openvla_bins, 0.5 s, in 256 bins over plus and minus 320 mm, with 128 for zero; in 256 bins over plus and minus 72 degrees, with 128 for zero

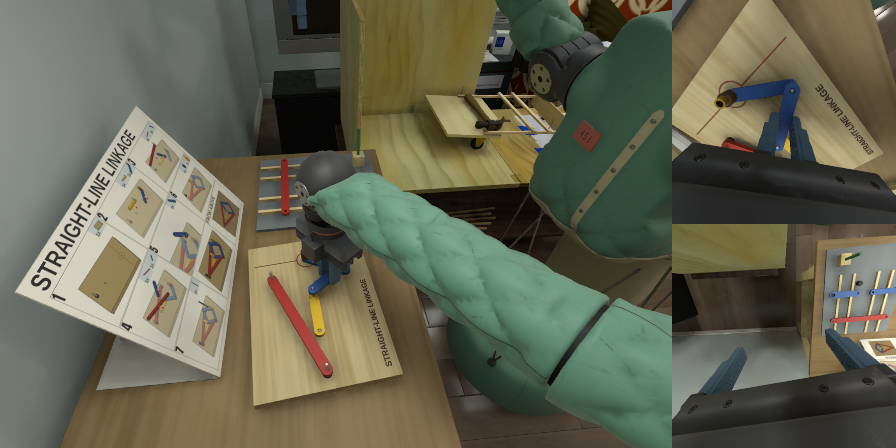R -95 -513 879, 2 71 70, 26 68 -69, 110. L -12 89 648, 1 71 70, 71 49 -50, 17. Camera 576, -1 -71 -71

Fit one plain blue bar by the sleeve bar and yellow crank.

128 128 128 128 128 128 255 128 131 132 128 128 128 0
